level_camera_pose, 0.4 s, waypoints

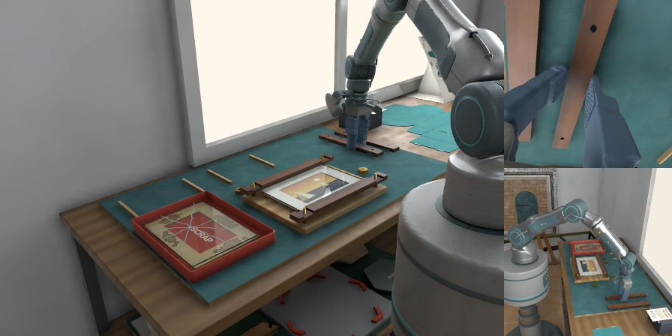R 293 530 1337, -7 100 -6, -78 -9 -62, 29. Base. Camera 557, -2 40 91, 100 6 0
R573632584493600494422491438029 B500500500

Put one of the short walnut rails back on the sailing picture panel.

R572617581493600494422491438023
